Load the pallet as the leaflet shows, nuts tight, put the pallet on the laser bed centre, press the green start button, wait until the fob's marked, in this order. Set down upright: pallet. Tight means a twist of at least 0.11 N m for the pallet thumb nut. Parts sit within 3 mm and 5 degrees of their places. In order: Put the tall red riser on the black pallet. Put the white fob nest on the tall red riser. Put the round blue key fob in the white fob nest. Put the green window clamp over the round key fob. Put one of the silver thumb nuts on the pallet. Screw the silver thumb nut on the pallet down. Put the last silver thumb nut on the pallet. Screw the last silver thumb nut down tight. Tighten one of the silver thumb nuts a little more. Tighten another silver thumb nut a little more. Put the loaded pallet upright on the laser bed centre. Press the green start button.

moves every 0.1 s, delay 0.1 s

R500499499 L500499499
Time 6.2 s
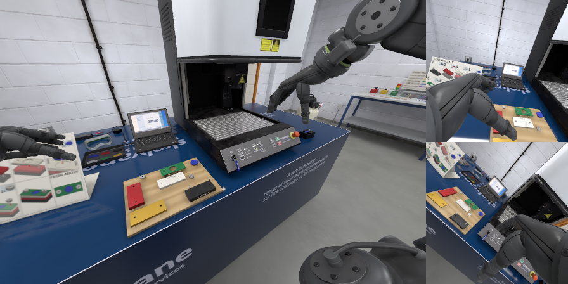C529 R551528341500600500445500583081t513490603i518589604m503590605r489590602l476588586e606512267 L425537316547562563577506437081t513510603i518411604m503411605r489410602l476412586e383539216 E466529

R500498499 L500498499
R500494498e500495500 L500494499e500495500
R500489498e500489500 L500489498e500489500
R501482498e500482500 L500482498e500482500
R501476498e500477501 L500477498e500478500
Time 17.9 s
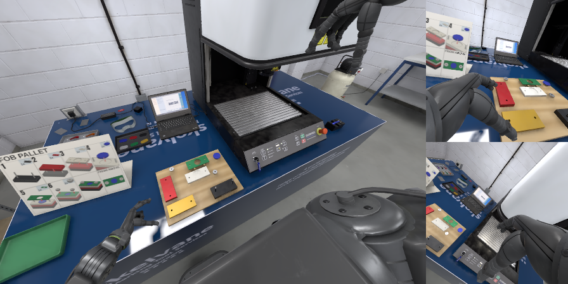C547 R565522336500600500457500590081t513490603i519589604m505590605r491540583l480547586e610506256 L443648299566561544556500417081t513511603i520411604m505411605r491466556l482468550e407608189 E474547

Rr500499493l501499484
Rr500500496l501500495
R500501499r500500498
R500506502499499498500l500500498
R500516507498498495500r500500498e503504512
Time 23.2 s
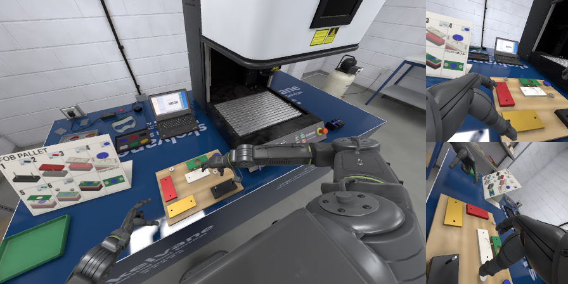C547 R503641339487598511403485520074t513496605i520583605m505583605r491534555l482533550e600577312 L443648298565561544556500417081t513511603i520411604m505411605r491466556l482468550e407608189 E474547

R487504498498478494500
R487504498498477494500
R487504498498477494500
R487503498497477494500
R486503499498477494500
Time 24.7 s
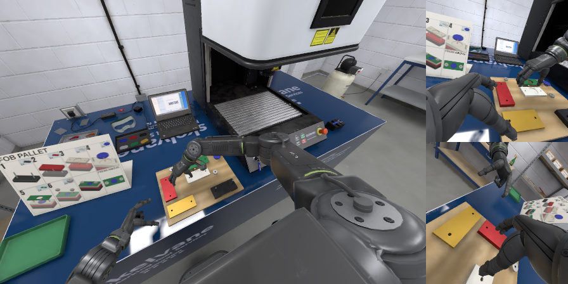C547 R465656336501600499410500457074t513496605i520583605m505583605r491534555l482533550e554588328 L444648298565561544556500417081t513511603i520411604m505411605r491466556l482468550e408608189 E474547

R450519495
R462514496
R478508497 L501499499
R491503499
hold
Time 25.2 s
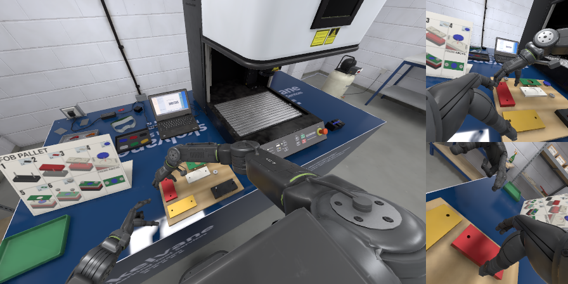C547 R446663335501600499410501457074t513496605i520583605m505583605r491534555l482533550e531593323 L444648298566561544556500417081t513511603i520411604m505411605r491466556l482468550e408608189 E474547

hold
hold
hold
hold
R502509499
R503517499500499501500
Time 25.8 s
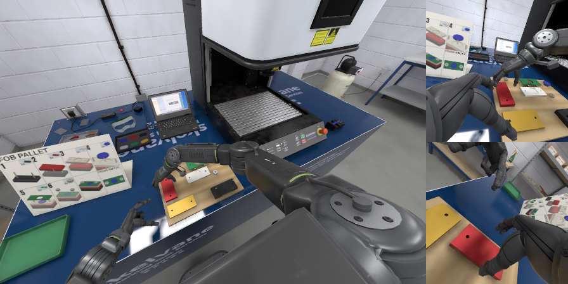C547 R446663335500600500409500458074t513496605i520583605m505583605r491534555l482533550e530593323 L444648298566561544556500417081t513511603i520411604m505411605r491466556l482468550e408608189 E474547

R502521499
R501519499
R501516499
R502514499
R502509499
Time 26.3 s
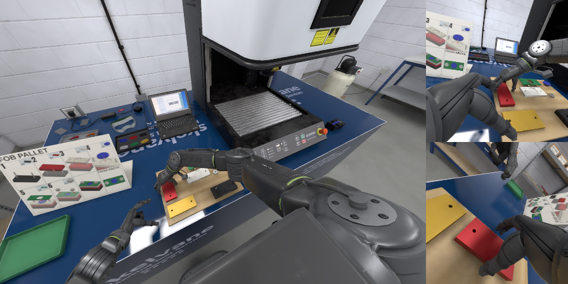C547 R446672335500600500410500457074t513496605i520583605m505583605r491534555l482533550e527597319 L444648298566561544556500417081t513511603i520411604m505411605r491466556l482468550e408608189 E474547

hold
hold
Rt500502500i500496500m500498500
Rt500508500i500491500m500492500
Rt500512500i500488500m500488500
Rt500502500i500499500m500499500
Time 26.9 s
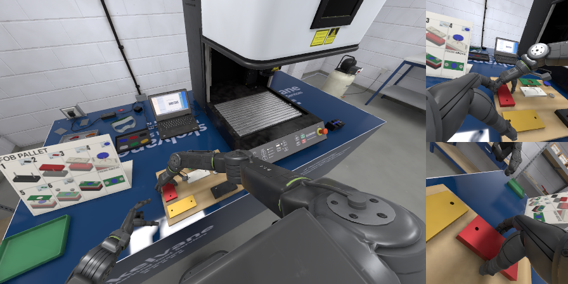C547 R446674335500600500410500457068t513499605i520579605m505580605r491534555l482533550e526598318 L444648298566561544556500417081t513511603i520411604m505411605r491466556l482468550e408608189 E474547

Rt500509500i500495500m500496499r500500499l501500499
Rt501516499i500491500m500493499r500500497l501500498
Rt501522498i499487500m500489499
Rm500491499l501500498
Rt501522497i499487499m500490499r500500498l501500498
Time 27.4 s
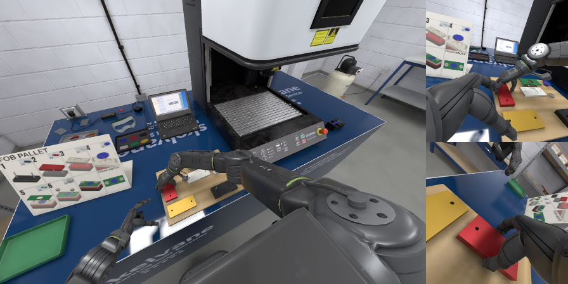C547 R446674335500600500410500457053t513507605i520572605m505573605r491534553l482533548e526598318 L444648298566561544556500417081t513511603i520411604m505411605r491466556l482468550e408608189 E474547

Rr500500498
Rr500500498l500500498
Rr500500498l500500498
R501498500
R501493500r500501498l500500498
R502486500
R505477500500503500500
R510472499500506500500e526485519
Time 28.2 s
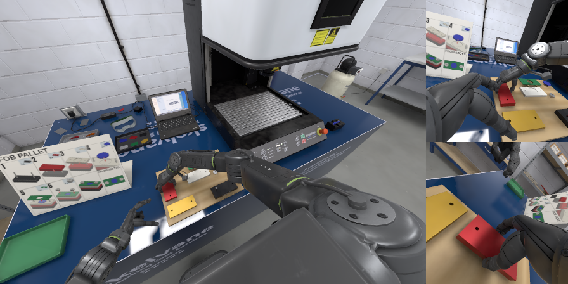C547 R447672335500600500410500457053t513507605i520572605m506572605r492534549l482533544e527597318 L444648298566561544556500417081t513511603i520411604m505411605r491466556l482468550e408608188 E474547

R520474499500512500500r500501499l500501499
R530480499500517500500
R535484499499521500500
R537486499499522500500
R536487498499522500500r500501499l500501499
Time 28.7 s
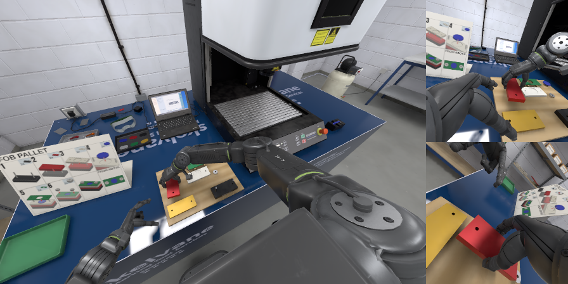C547 R455662335500600501403501475053t513507605i520572605m506572605r492535548l482534543e544591326 L444648298566561544556500417081t513511603i520411604m505411605r491466556l482468550e408608188 E474547

R536487498499522500500
R535486498499522501500
R535487498499523501500
R535487499500523500500
R535487499500523500500
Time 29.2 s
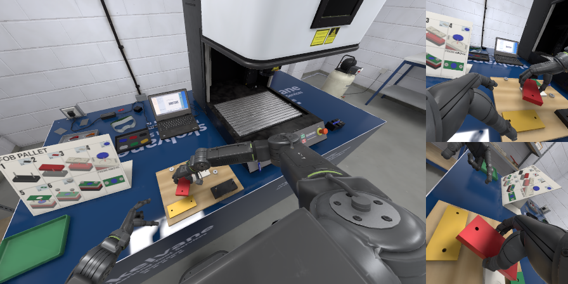C547 R471657335500600500400500510053t513507605i520572605m506572605r492536547l481535542e564588326 L444648298566561544556500417081t513511603i520411604m505411605r491466556l482468550e407608188 E474547

R535488499500522500500
R535490499499522500500
R534493499499522500500
R533495499500522499500
R532497498500522499500
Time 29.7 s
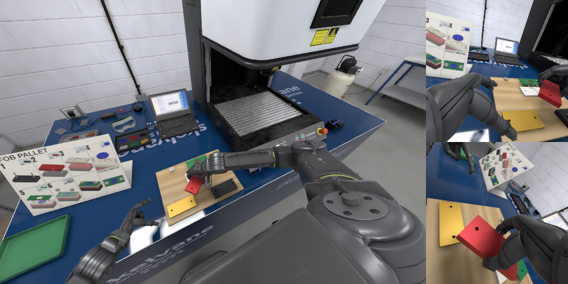C547 R486652335499600500410500544053t513507605i520572605m506572605r492536547l481535542e580589320 L443648298566561544556500417081t513511603i520411604m505411605r491466556l482468550e407608189 E474547

R532497499500522500500
R532498499500522500500
R532499499500522500500
R532499498500522500500
R532500498500522500500
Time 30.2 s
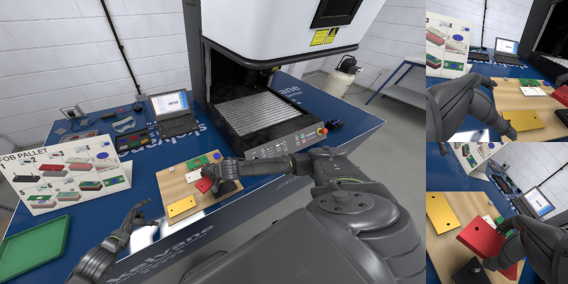C547 R501652335500600500430500572053t513507605i520572605m506572605r492536547l481535542e591589313 L443648298566561544556500417081t513511603i520411604m505411605r491466556l482468550e407608189 E474547

R532500498500522499500
R530502499500520499500
R527505499500513499500
R522507499
R514505499500502500500
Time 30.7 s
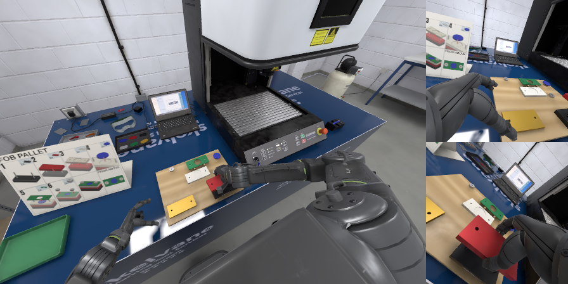C547 R514653335500600500456500590053t513507605i520572605m506572605r492536547l481535542e598587307 L443648298566561544556500417081t513511603i520411604m505411605r491466556l482468550e407608189 E474547

hold
hold
R500499498
hold
R500499498t503522497m499490498
R500501498
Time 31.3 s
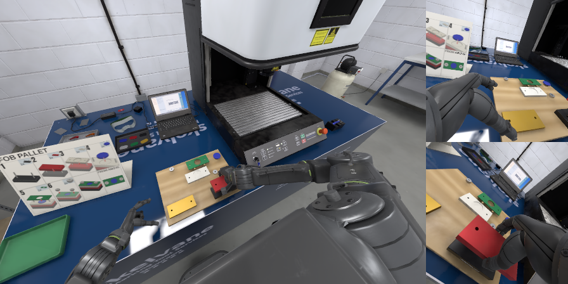C547 R518654335500600500457500590053t513507605i520572605m506572605r492536547l481535542e600586306 L443648298566561544556500417081t513511603i520411604m505411605r491466556l482468550e407608189 E474547

R500503498500499500500e498499502
R500506498
R501508499
R501512499
R500515499t500522497
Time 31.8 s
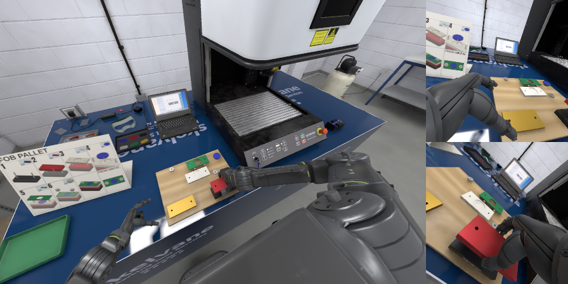C547 R518658334500600500456500590053t514507605i520572605m505572605r492536547l481535542e599587306 L443648298566561544556500417081t513511603i520411604m505411605r491466556l482468550e407608189 E474547

R500518499
R500519498
R500519498
R501517499
R500511499
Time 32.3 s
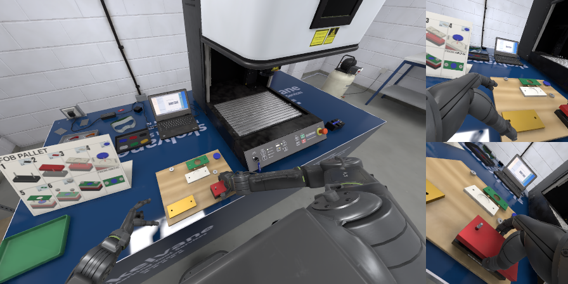C547 R518666334500600500456500590053t513507605i520572605m505572605r492536547l481535542e597591305 L443648298566561544556500417081t513511603i520411604m505411605r491466556l482468550e407608189 E474547

hold
R500500499
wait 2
R500500499t500511500i500494500m500495500
Rt501500500i500500501m500499500
Rt500499500i500501500m500501500
Rt500499500i500502500m500502500
Rt500499500i500502500m500502500
Rt500498500i500503500m500503500
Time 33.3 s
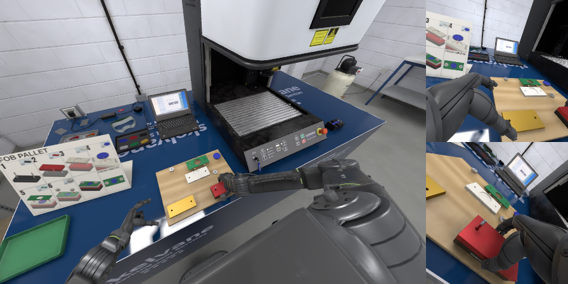C547 R518669334500600500456500590058t513504605i520574606m505574605r492536547l481535542e597593305 L443648298566561544556500417081t513511603i520411604m505411605r491466556l482468550e407608189 E474547

Rt500494500i500505500m500506500r500499503l501498502
R501499499t500495500l501498505
Ri500503500r500498506l500499503
Rl500501504
R500492499r500500503l500500503
R500480499r500500502l500499503
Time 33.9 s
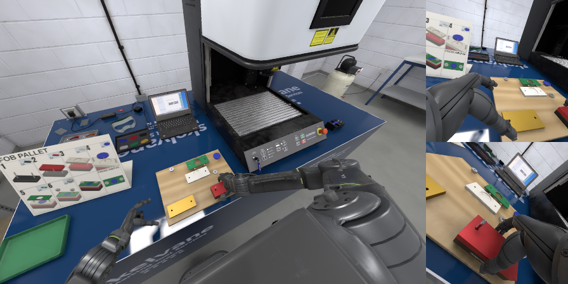C547 R518669334500600500456500590069t513499605i520580606m505580605r492534552l482533546e597592305 L443648298566561544556500417081t513511603i520411604m505411605r491466556l482468550e407608189 E474547

R498468500t500497500i500503500m500503500r500500502l500499502
R493460503
R481465510e491494514
R465478519e474508519
R452492527e458519522
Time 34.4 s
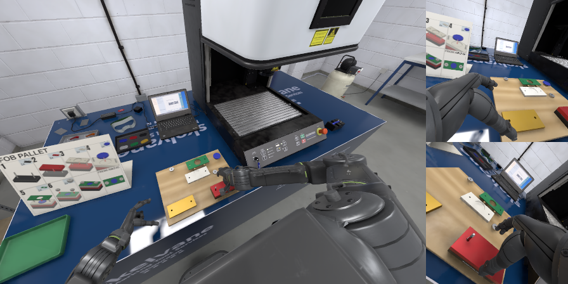C547 R515656336500600500456500590074t513496605i520583606m505583605r492534555l482533550e597588307 L443648299566561544556500417081t513511603i520411604m505411605r491466556l482468550e407608189 E474547

R445501530
R445509530501501500500
R447517528
R454522524501500500500
R464521519
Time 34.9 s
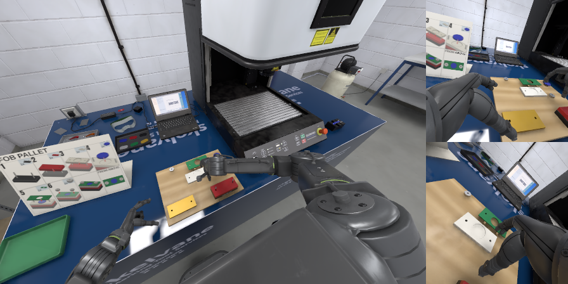C547 R493657349500600499457501590075t513496605i520583606m505583605r492534555l482533550e577598315 L444648298566561544556500417081t513511603i520411604m505411605r491466556l482468550e407608189 E474547

R477515512
R489508506
hold
hold
hold
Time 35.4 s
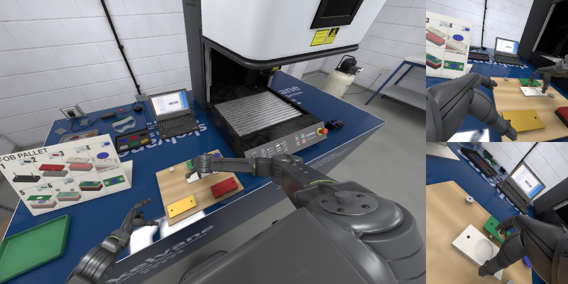C547 R483663355500600500457501590075t513496605i520583606m505583605r492534555l482533550e565602317 L444648298566561544556500417081t513511603i520411604m505411605r491466556l482468550e408608189 E474547

hold
R504502492498500499500
R509505483496500498500
R513508475494500497500e508500498
R514509473493500496500
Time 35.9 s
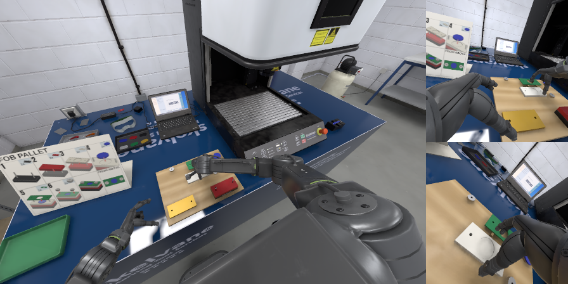C547 R484664352501600498457502590075t513496605i520583606m505583605r492534555l482533550e566602316 L444648298566561544556500417081t513511603i520411604m505411605r491466556l482468550e408608189 E474547

R513509475493500496500
R510509479494500497500
R506511487
R503511494498500499500
R502508498
